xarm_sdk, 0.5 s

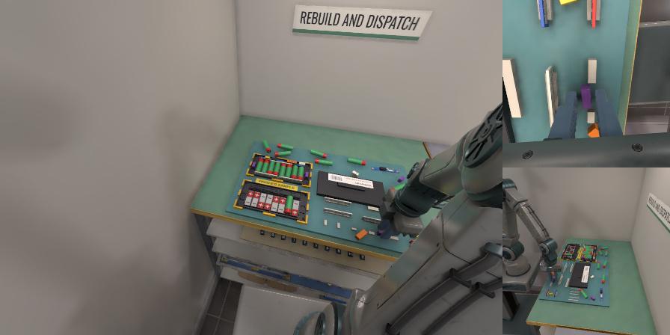R 355 -155 33, 0 0 -100, -100 -2 0, 20. Base. Camera 3 165 586, 69 13 -72, 18 -98 0
arm.set_servo_cartesian([355.1, -155.0, 32.8, 179.8, -0.1, -89.1])
arm.set_gripper_position(152)
base.move(0.0, 0.0, 0.0)

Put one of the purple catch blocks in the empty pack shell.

arm.set_servo_cartesian([354.7, -155.6, 32.7, 179.8, -0.1, -89.2])
arm.set_gripper_position(51)
